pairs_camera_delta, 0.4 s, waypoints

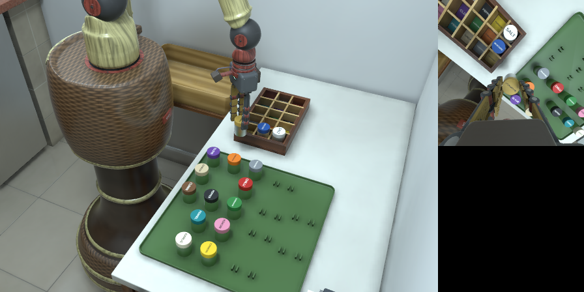R 67 -83 1319, -1 76 65, 35 61 -71, 39. Camera 1702, 0 -75 -66

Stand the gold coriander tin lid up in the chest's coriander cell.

position x=+31 y=-48 z=+73 rotation rx=+0.8 ry=+0.1 rz=-0.2 grip=-4
